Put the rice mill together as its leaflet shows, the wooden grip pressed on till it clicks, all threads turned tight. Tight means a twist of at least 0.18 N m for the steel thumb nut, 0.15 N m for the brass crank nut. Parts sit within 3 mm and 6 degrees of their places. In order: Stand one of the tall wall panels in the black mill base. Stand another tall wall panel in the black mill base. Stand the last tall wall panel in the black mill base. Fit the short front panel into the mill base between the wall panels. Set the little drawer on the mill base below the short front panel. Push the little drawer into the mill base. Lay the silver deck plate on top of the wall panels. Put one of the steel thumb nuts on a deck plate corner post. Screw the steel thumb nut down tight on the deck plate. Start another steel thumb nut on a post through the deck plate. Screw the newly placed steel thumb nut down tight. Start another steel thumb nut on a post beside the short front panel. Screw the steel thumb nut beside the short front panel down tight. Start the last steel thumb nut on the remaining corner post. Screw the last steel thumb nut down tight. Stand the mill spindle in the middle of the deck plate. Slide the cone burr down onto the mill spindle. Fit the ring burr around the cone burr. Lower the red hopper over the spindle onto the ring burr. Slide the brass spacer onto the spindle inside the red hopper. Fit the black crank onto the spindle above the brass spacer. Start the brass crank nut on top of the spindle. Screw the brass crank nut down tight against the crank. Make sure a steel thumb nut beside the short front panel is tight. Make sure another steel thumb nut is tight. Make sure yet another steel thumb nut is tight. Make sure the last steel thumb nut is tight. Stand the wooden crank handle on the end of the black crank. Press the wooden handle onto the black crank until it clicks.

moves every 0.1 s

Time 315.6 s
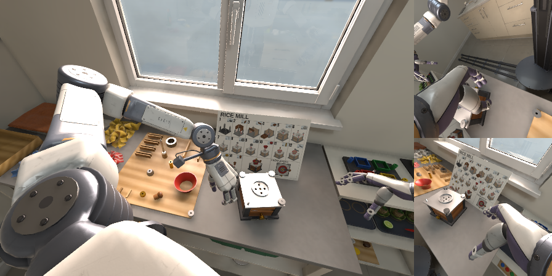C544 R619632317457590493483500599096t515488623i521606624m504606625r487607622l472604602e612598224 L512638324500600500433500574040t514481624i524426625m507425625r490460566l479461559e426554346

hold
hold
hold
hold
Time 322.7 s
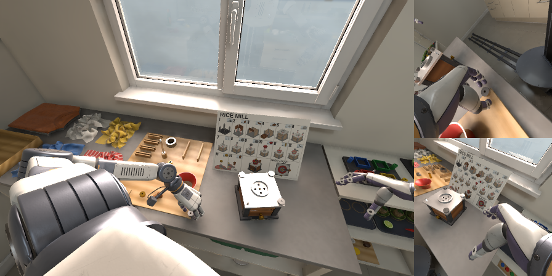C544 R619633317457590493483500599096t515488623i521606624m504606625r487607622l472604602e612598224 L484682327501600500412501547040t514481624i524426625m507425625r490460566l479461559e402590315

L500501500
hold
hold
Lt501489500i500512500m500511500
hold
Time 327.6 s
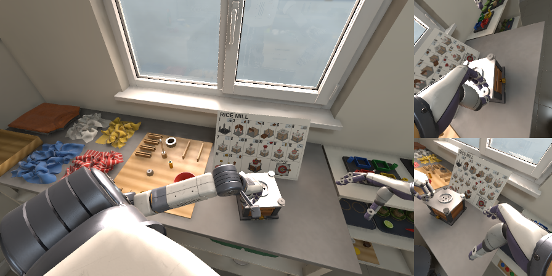C544 R619632317457590493483500599096t515488623i521606624m504606625r487607622l472604602e612598224 L540654325501600498415500447017t515470624i524438625m506437625r490457556l478458551e439627304

L499503499502502501500
L499504499502506501500
L500503499502523501500
L500502499501542501500
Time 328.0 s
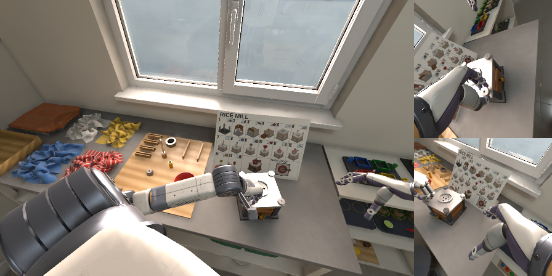C544 R619632317457590493483500599096t515488623i521606624m504606625r487607622l472604602e612598224 L540655325500600500409500458017t515470624i524438625m506437625r490457556l478458551e437625307

L500500500500555500500e491463550
L499499500499558500500
L500499500499559500500
L500499499499558500500e526482531
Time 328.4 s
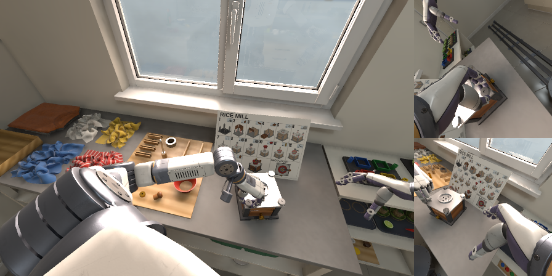C544 R619633317457590493483500599096t515488623i521606624m504606625r487607622l472604602e612598224 L540656325500600501404499529017t516470624i524438625m506437625r490457556l478458551e437612325

L500499499499559500500
L500499499499559500500t500485496i499508498
L500499499500559500500
L500499499500559500500
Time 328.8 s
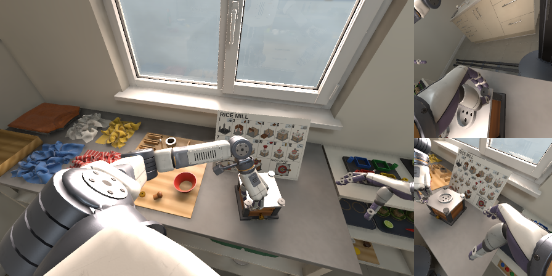C544 R619632317457590493483500599096t515488623i521606624m504606625r487607622l472604602e612598224 L540656325500600500452500588017t515470624i524439625m506437625r490457556l478458551e452609333

L501499500500558500500
L501499499500558500500
L501499499500558500500e548476515
L501499499500559500500e546461521
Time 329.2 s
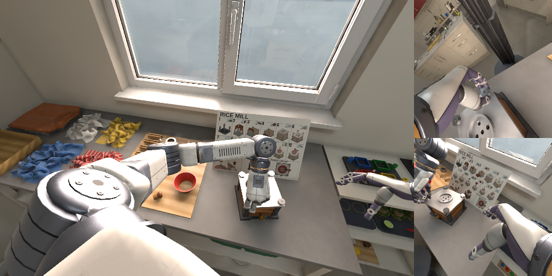C544 R619632317457590493483500599096t515488623i521606624m504606625r487607622l472604602e612598224 L540655325501600500526500597017t516471624i524439625m506438625r490457556l478458551e471604337

L501499499500559500500e545450523
L501499499500558500500e545447518
L501499499501559500500e544451511
L501499499501555500500e537459505
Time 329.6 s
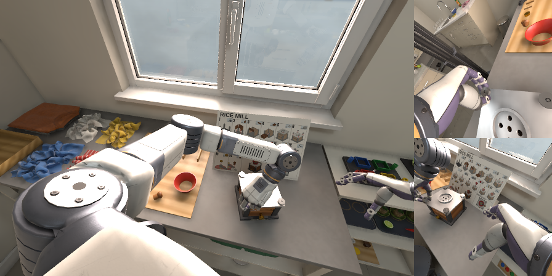C544 R619632317457590493483500599096t515488623i521606624m504606625r487607622l472604602e612598224 L540655325500600500586500552017t516470624i524439626m506438625r490457556l478458551e487585344

L501499499500538500500
hold
hold
hold
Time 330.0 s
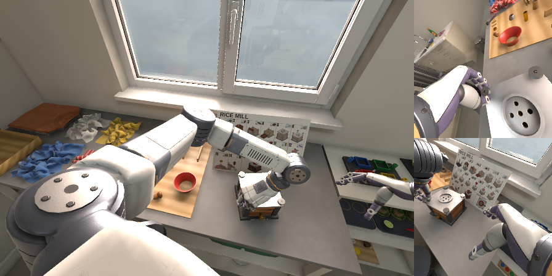C544 R619632317457590493483500599096t515488623i521606624m504606625r487607622l472604602e612598224 L540655325500600500598500521017t516470624i524438626m506438625r490457556l478458551e493580345

Lt499492498i499504499m500504499
L501499498501499500500t501500500i500499500m500501500
L500499499501498500500t500502500i500498500m500498500
L500499499500494500500t500504500i500496500m500496500
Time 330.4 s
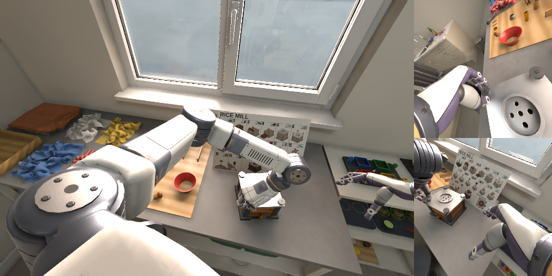C544 R619632317457590493483500599096t515488623i521606624m504606625r487607622l472604602e612598224 L540655325500600501598500522020t517472625i525436626m507436626r490457556l478458551e493580345

L500500500500477499500t499506499i499493499m500494499r500501502l500501501e490502503
L500500500500457499500t499504500i499493499r500503503l501503503
L499501501500444500500t499502500i499497500r500501505l500501504
L499501501499441500500t499500500r500501503l500501503e464506508
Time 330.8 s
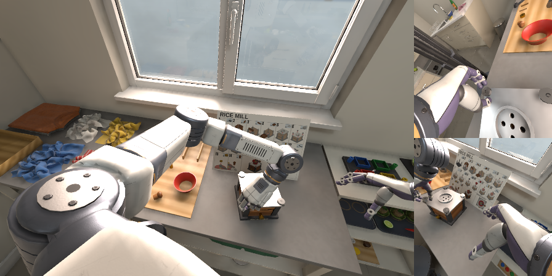C544 R619632317457590493483500599096t515488623i521606624m504606625r487607622l472604602e611598224 L540655325500600501578499563032t516477624i524429625m507430625r490459559l478460554e487582346

L499500501499441499500t499499500r500500502l500499504
L499499501500441499500i500501500r500499504l501501504
L499500500500441499500r500500504l501501504
L499500500500441500500r500500502e446500503
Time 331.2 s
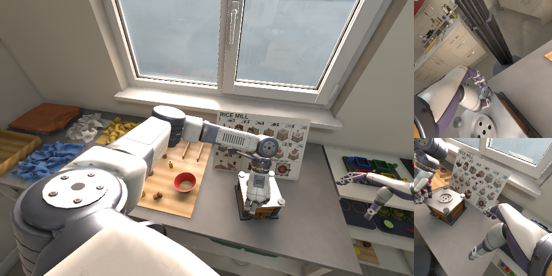C544 R619632317457590493483500599096t515488623i521606624m504606625r487607622l472604602e612598224 L540655325500600501520499598031t515476624i523430626m507430625r490459563l478461558e470583349

L499500500499441499500r500500502
L499500500499442499500r500501501
L499500499500445499500e454492497
L499500499500448499500r500501501
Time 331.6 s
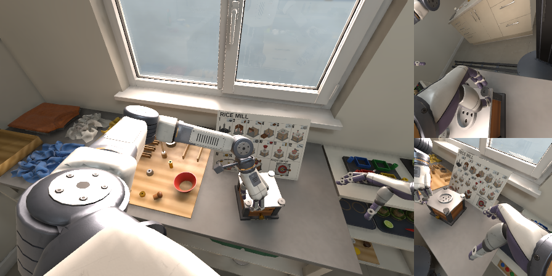C544 R619632317457590493483500599096t515488623i521606624m504606625r487607622l472604602e612598224 L540655326499600500439499579030t515476624i523430626m507430625r490460565l479461559e451582349

L500500499500452499500
L500501498500455499500e472506491
L500500498500457500500e474522484
L500500498500456500500e475538476
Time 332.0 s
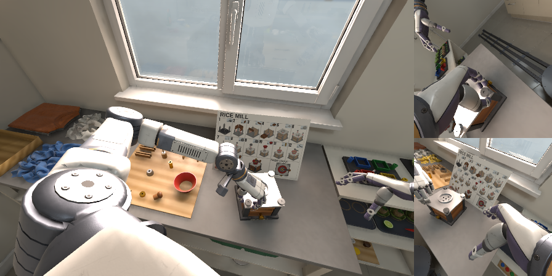C544 R619633317457590493483500599096t515488623i521606624m504606625r487607622l472604602e612598224 L540656325500600500405500530030t515476624i523430626m507430625r490460566l479461559e440584346

L500500500500453500500e482542473
L500500500500449499500
L500499501501444499500
L501500501501442500500
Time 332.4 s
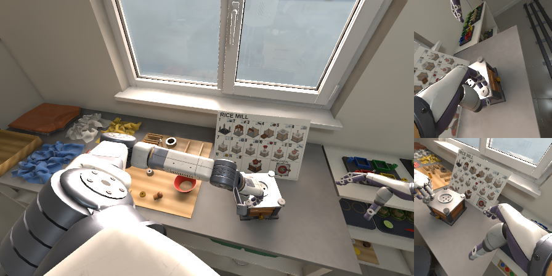C544 R619633317457590493483500599096t515488623i521606624m504606625r487607622l472604602e612598224 L540656325500600500406500466030t515476624i524430626m507430625r490460566l479461559e436599336

L501500500501440500500
L501500500500440500500
L501500499500440500500e548545468
L500500499500447501500
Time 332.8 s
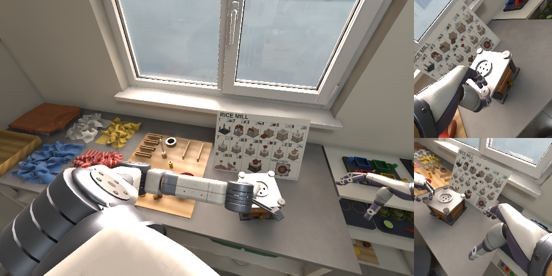C544 R619633317457590493483500599096t515488623i521606624m504606625r487607622l472604602e612598224 L540655325501600500448500414030t515476624i524430626m507430625r490460566l479461559e447617324

L500500498500460501500
L500501499500473502500
L500501499500479502500
L503499499500481500500e522519472
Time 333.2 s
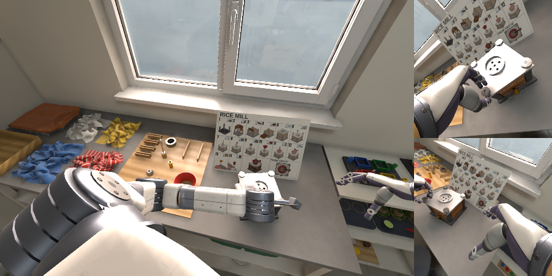C544 R619632317457590493483500599096t515488623i521606624m504606625r487607622l472604602e612598224 L540655325501600500499500400030t515476624i524430626m507430625r490460566l479461559e459625316

L502499499500482500500e522532439
L500501499500484501500e520532430
L497502499500489502500
hold
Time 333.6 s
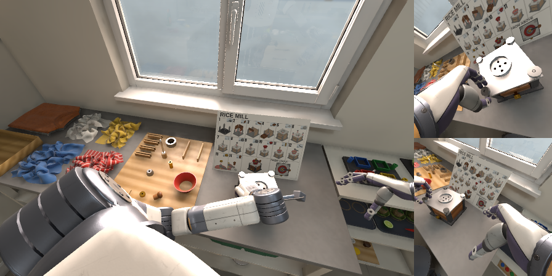C544 R619632317457590493483500599096t515488623i521606624m504606625r487607622l472604602e612598224 L540655325501600500519500402030t515476624i524430626m507430625r490460566l479461559e466634296

hold
L500501501
Lt500497500i500505500m500503500
L500500499500501500500t500495500i500506500m500504500
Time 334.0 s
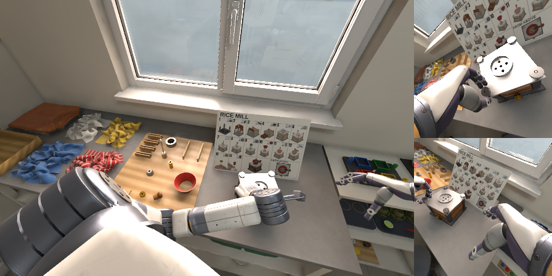C544 R619633317457590493483500599096t515488623i521606624m504606625r487607622l472604602e612598224 L540655325500600500521500402030t515476624i524431626m507430625r490460566l479461559e466635295

L500500499500502500500m500504500
L500500500500503500500t500496500i500502499m500504500
L500500500500504500500t500494498i499506498m500503499r500500499l500500499
L500500500500519500500t502483494i499511497m499507497r500500497l500500498
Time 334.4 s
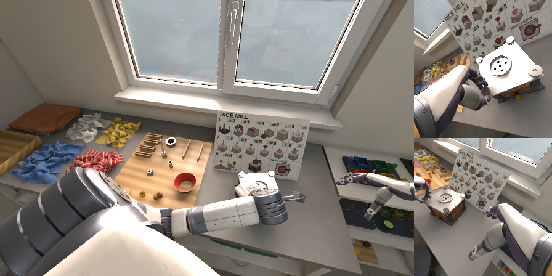C544 R619633317457590493483500599096t515488623i521606624m504606625r487607622l472604602e612598224 L540655325500600500518500402021t515471624i524435626m507435625r490460566l479461559e465634296

L500500500500539500500t502480493i498512496m499508496l501500497
L500500500500554500500t502481493m499509496r500500497
L499500501500558500500t502480492i498512496r500500497l501499497
L500500501500560500500t502477491i498513496m500510496r500500497e446464545
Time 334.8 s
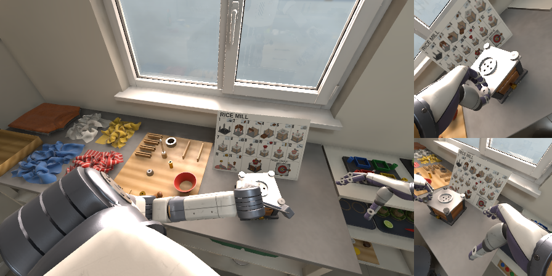C544 R619632317457590493483500599096t515488623i521606624m504606625r487607622l472604602e612598224 L540656325499600500459500409017t516468623i523437625m505436624r490460562l479461556e449629307

L500500500500560499500t502474489i498515495m500511495r500500497l500500498
L500499500499560499500t502473489m500512495r500500497l500500498
L500499500499559500500t502475490i498514495m500511496l500500498
L501500500499557500500t502477491m501510496r500499498l500499498
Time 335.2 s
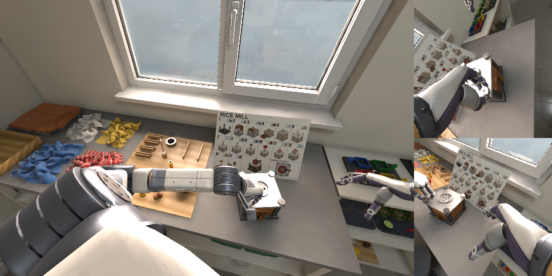C544 R619633317457590493483500599096t515488623i521606624m504606625r487607622l472604602e612598224 L540656325499600501406500465016t515468623i524437625m505436624r491460558l479460553e434612324

L501500500499556499500t502479492i498512496
L501499499499554499500t502480493i499511497m500509497l500499499e510458538
L501499499499552500500t502481493i499510497m500508497r499499499l500499499e519465533
L501500500500552500500t502482494i499509497m500507497
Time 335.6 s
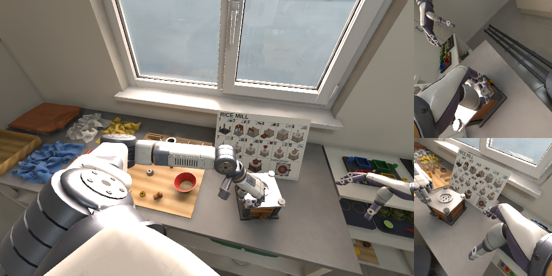C544 R619632317457590493483500599096t515488623i521606624m504606625r487607622l472604602e612598224 L540655325500600501404500527017t514469623i524438625m506436624r491459557l479459552e437596338

L501500499500555500500t502484495i498508498r499499499l500499499
L501500499499558500500t501485495i498507498m500506498r500498499
L501500499499560500500
L501500499499561500500m500505498
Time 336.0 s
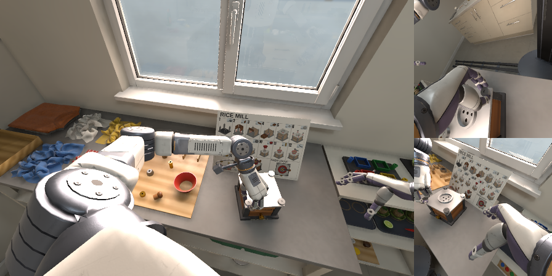C544 R619632317457590493483500599096t515488623i521606624m504606625r487607622l472604602e612598224 L540656326500600501454500589017t515469623i524437625m506436624r490457556l478458551e452596343

L501500498500560500500e555497505
L501499498500560501500
L501499498501560501500t501483494i499509497m500506497
L501500498501560501500
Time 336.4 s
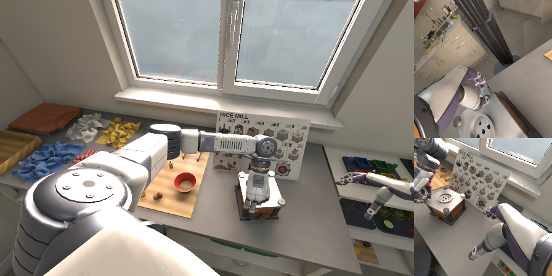C544 R619633317457590493483500599096t515488623i521606624m504606625r487607622l472604602e612598224 L540656326501600500530500595017t515469623i524437625m506436624r490457556l478458551e472594343

L501499497501560501500e546482501
L501499497501559501500t501481494i498509497m499507498e545465506
L500499498501559501500t501479493i498510497e544457506
L500499498500551501500t501477492i498512496m499509497e534465502
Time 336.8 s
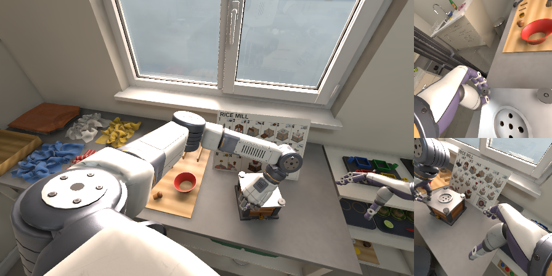C544 R619632317457590493483500599096t515488623i521606624m504606625r487607622l472604602e612598224 L540655325501600500588499547017t516469623i524437625m506436624r490457556l478458551e489583345

L500499498500532501500t501479493
Lt501481494
Lt500482494i497511496m500508497
Lt500483495i497510497m501507498
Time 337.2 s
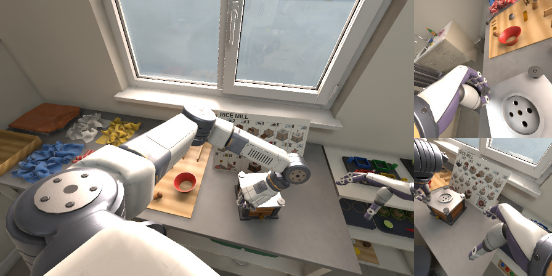C544 R619633317457590493483500599096t515488623i521606624m504606625r487607622l472604602e612598224 L540656326500600500598500521017t516469624i524438625m505437624r490457556l478458551e493579345

Lt500486496i498508498m501505498
Lt500494498i500503499m500502499
L500500498500498500500t501500500i501500500m499500500
L499500499500481500500t500502500i501498500m499498500
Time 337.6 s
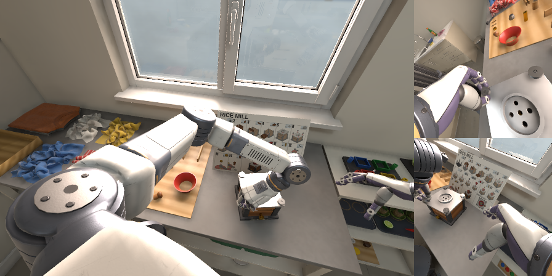C544 R619633317457590493483500599096t515488623i521606624m504606625r487607622l472604602e612598224 L540655325500600500598500521019t516470624i525437625m506436625r490457556l478458551e493579345

L499500499500460500500t500504500i500496500m499496500e483507504
L499500500500445500500
L500500501500442500500m500499500e466506508
L499500501500441499500t500501500i500498500m501499500r500501502l500501502
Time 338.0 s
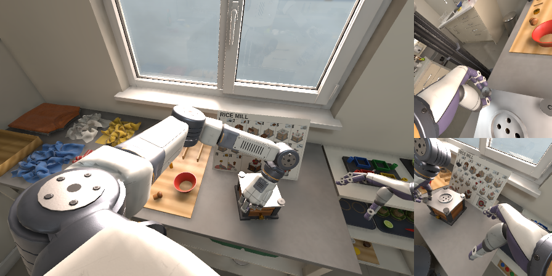C544 R619633317457590493483500599096t515488623i521606624m504606625r487607622l472604602e612598224 L540655325500600500568500573027t516474624i525433625m505432625r490457556l478458551e485582347

L499500501500440499500t500501500
L499500500500440499500r500502503l500501504e448503506
L499500500499440499500i499499500r500503503
L499500501500440499500m500499500r500501506l500500503
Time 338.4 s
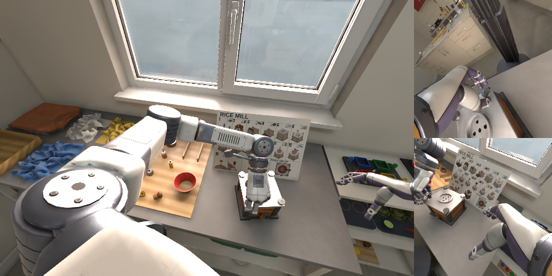C544 R619632317457590493483500599096t515488623i521606624m504606625r487607622l472604602e612598224 L540655325500600501496499600028t515475624i524431625m506432625r490460559l478460554e466583349

L499500501500441499500l500500503e448495499
L500500500500444499500l500500502
L499500499500447499500r500500502l500500502
L499500499500451499500r500500502l501500501
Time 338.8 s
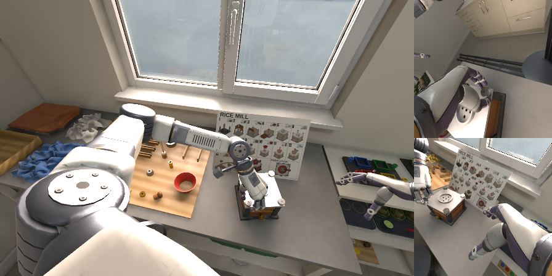C544 R619632317457590493483500599096t515488623i521606624m504606625r487607622l472604602e612598224 L540656326499600501429499571029t515475624i524431626m506431625r490460564l478460557e449581349

L500500499500454499500l501501502e472502493
L500500498499457499500l501501501e474518486
L501500498499456499500e475534478
L500499500500453500500l500501501e479542473
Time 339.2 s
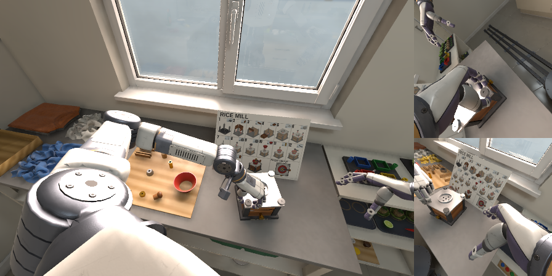C544 R619632317457590493483500599096t515488623i521606624m504606625r487607622l472604602e612598224 L540655325500600500404500527029t515475624i524431626m506431625r490460566l479460559e438586344

L500500501501450500500
L500499501501445500500
L501500501501442499500
L501500500500440499500
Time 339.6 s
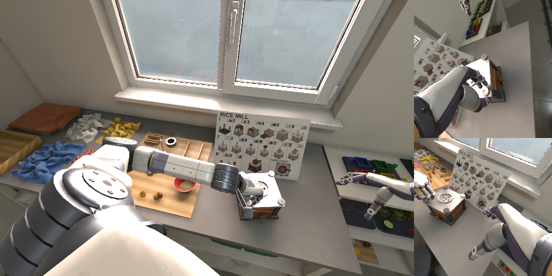C544 R619632317457590493483500599096t515488623i521606624m504606625r487607622l472604602e612598224 L540655325500600500408500462029t515475624i524431626m506431625r490460566l478461560e437602334

L501500500500439500500e537548470
L501500500500439501500
L501500499500444501500
L500501498500458501500
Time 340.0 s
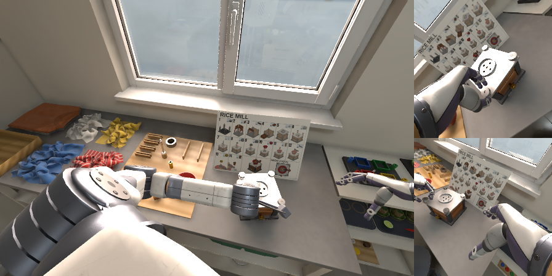C544 R619633317457590493483500599096t515488623i521606624m504606625r487607622l472604602e612598224 L540655325502600500470500405029t515475624i524431626m506431625r490460566l478461560e451619322

L500501499500471502500
L499501499500479502500e523510490
L502499499500482501500e521514483
L503499500501482500500e521531447
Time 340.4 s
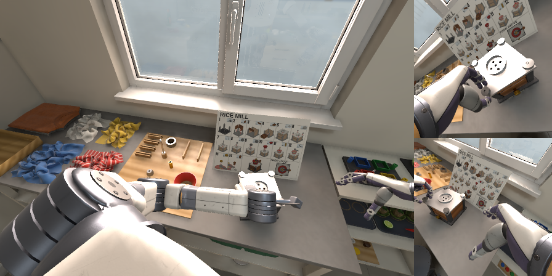C544 R619633317457590493483500599096t515488623i521606624m504606625r487607622l472604602e612598224 L540655325501600500503500400029t515475624i524431626m506431625r490460566l478461560e461625316

L501500500500482500500e521536426
L497502498500487501500e514525442
L497501499
hold
